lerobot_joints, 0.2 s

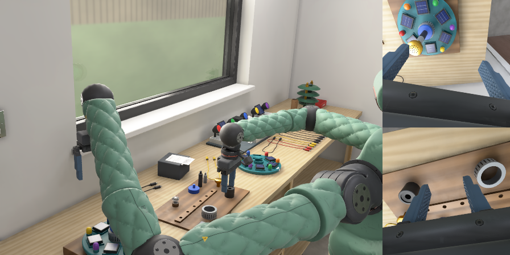R joints 88 12 -87 110 89 -93 75, 581 183 105, 0 0 -100, -39 92 -1, 52. L joints -19 87 46 105 94 -116 14, 546 715 309, 0 0 -100, 0 100 0, 110. Torso joints 557. Base. Camera -465 1154 804, 76 -57 -31, -59 -81 4
{"right_j1.pos": 88.4, "right_j2.pos": 12.2, "right_j3.pos": -87.2, "right_j4.pos": 110.4, "right_j5.pos": 88.9, "right_j6.pos": -92.9, "right_j7.pos": 75.4, "right_grip.pos": 47, "left_j1.pos": -18.8, "left_j2.pos": 87.4, "left_j3.pos": 45.6, "left_j4.pos": 104.8, "left_j5.pos": 94.3, "left_j6.pos": -116.2, "left_j7.pos": 14.4, "left_grip.pos": 100, "t1.pos": 557.3, "forward.pos": 0.0, "left.pos": 0.0, "turn_left.pos": 0.0}

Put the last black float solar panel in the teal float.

{"right_j1.pos": 87.8, "right_j2.pos": 6.4, "right_j3.pos": -87.7, "right_j4.pos": 107.7, "right_j5.pos": 87.9, "right_j6.pos": -92.5, "right_j7.pos": 78.4, "right_grip.pos": 47, "left_j1.pos": -18.8, "left_j2.pos": 87.4, "left_j3.pos": 45.6, "left_j4.pos": 104.8, "left_j5.pos": 94.3, "left_j6.pos": -116.2, "left_j7.pos": 14.4, "left_grip.pos": 100, "t1.pos": 557.0, "forward.pos": 0.0, "left.pos": 0.0, "turn_left.pos": 0.0}
